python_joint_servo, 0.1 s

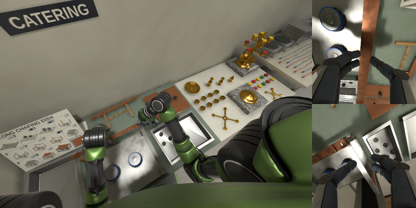R joints -21 -3 133 34 -106 134, 377 -47 268, 1 -3 -100, -12 -99 3, 31, tips 0 -25 145, 12 24 147, -12 24 146. L joints -10 -21 137 -15 -80 -158, 369 199 210, -1 -1 -100, 97 25 -2, 18, tips 0 20 144, 12 -15 146, -12 -15 146. Torso joints 739. Base. Camera 99 -17 930, 51 -13 -85, -25 -97 0
right.servo_j([-0.368, -0.049, 2.313, 0.599, -1.846, 2.347])
right.gripper.move(0.031)
right.move_thumb(0.000, -0.025, 0.145)
right.move_index(0.012, 0.024, 0.147)
right.move_middle(-0.012, 0.024, 0.146)
left.servo_j([-0.167, -0.362, 2.391, -0.260, -1.396, -2.756])
left.gripper.move(0.018)
left.move_thumb(0.000, 0.020, 0.144)
left.move_index(0.012, -0.015, 0.146)
left.move_middle(-0.012, -0.015, 0.146)
torso.move(0.739)
base.move(0.000, 0.000, 0.000)

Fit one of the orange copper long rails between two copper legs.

right.move_index(0.012, 0.024, 0.146)
left.servo_j([-0.170, -0.365, 2.365, -0.265, -1.375, -2.747])
left.gripper.move(0.003)
left.move_thumb(0.000, -0.003, 0.134)
left.move_index(0.012, 0.003, 0.138)
left.move_middle(-0.012, 0.003, 0.138)
